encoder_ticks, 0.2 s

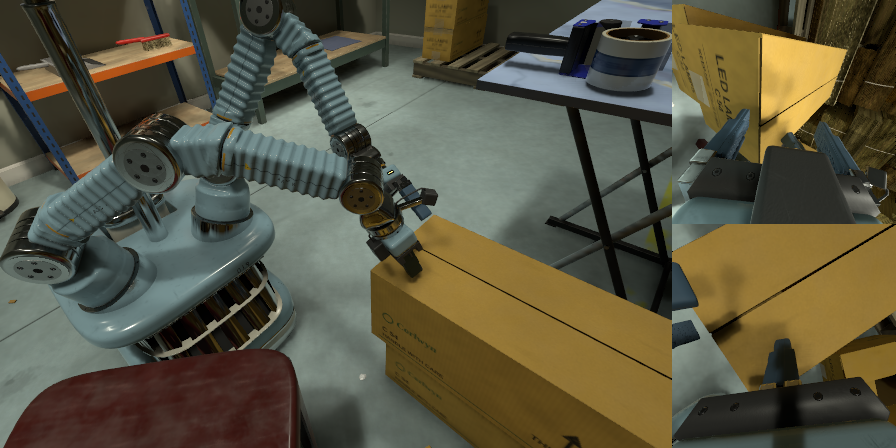R joints -50 67 -19 57 5 46 150, 591 255 459, 30 29 -91, 90 -40 17, 0. L joints 35 9 9 133 135 22 -84, 524 347 479, 83 -11 -55, 55 -7 83, 94. Torso joints 112. Camera 835 -176 983, -55 53 -64, 73 67 -7
1481,2807,1833,2696,2106,2568,3752,0,2444,2146,2150,3566,3585,2303,1091,94,112

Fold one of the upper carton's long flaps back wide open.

1483,2816,1835,2706,2108,2549,3751,0,2444,2147,2150,3565,3584,2303,1091,94,111
